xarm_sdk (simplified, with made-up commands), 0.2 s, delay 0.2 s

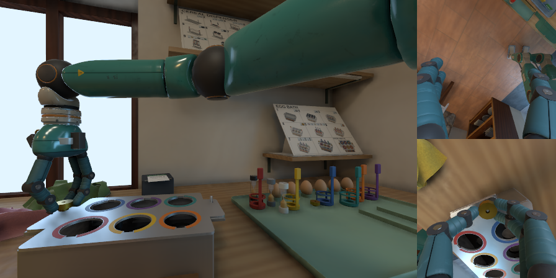R 603 -111 110, 0 -1 -100, 55 -84 0, 21, tips 0 -19 145, 12 19 146, -12 18 146. L 246 470 242, 0 0 -100, 0 -100 0, 126, tips 0 75 145, 12 -74 147, -12 -74 147. Base. Head -46 0. Camera 167 -65 230, 70 -72 0, -72 -70 0
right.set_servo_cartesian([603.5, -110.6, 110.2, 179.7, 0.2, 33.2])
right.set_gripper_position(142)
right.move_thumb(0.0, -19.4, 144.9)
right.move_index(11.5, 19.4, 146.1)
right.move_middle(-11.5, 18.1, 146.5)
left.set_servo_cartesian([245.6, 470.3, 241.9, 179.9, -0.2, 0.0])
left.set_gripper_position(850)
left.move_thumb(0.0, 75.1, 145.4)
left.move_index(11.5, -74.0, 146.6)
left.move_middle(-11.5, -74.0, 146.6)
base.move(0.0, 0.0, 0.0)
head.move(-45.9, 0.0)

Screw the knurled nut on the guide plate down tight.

right.set_servo_cartesian([604.2, -109.9, 110.2, 179.4, -0.1, -18.5])
right.set_gripper_position(41)
right.move_thumb(0.0, -11.5, 142.0)
right.move_index(11.5, 13.7, 144.2)
right.move_middle(-11.5, 11.3, 144.5)
base.move(-0.3, 0.0, 0.0)
